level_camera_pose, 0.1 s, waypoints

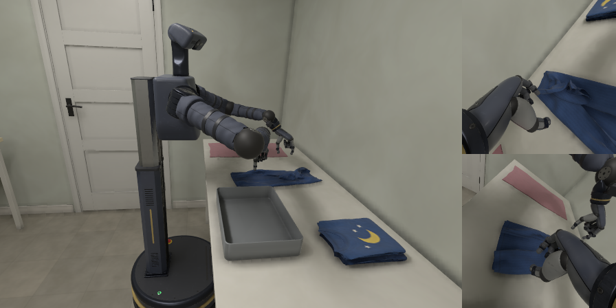R 139 471 1110, -2 100 3, 14 -3 99, 16, tips 15 25 124, 16 69 125, 6 44 74, -10 40 66, -21 39 59. L 326 458 1301, 4 100 -7, -95 6 30, 37, tips 15 -11 124, 15 -83 125, 6 -43 74, -10 -41 66, -22 -39 59. Base. Camera 592, 1 35 94, 100 -4 0
R535618527498600503514497599016t500500500i500500500m500500500r500500500l500500500 L581615575504600493405506530037t500500500i500500500m500500500r500500500l500500500 B500500500

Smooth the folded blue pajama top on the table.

R547617526495600506524495597011t500504500i500497500 L587616575503599487403506524037
